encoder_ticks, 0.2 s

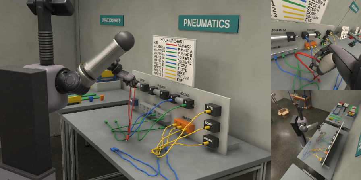R joints 157 44 32 132 83 86 -15, 440 -225 1119, 46 1 -89, 3 -100 0, 0, tips 15 31 90, 16 44 92, 6 38 52, -9 36 47. Torso joints 826. Base. Camera -983 -1077 1488, 84 49 -23, 51 -86 1
3833,2544,2413,3549,2994,3031,1882,0,15,31,90,16,44,92,6,38,52,-9,36,47,826,0,0,2048

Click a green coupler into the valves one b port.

3859,2568,2473,3503,3033,3090,1804,1,19,54,73,22,21,72,6,37,53,-9,36,47,826,0,0,2048
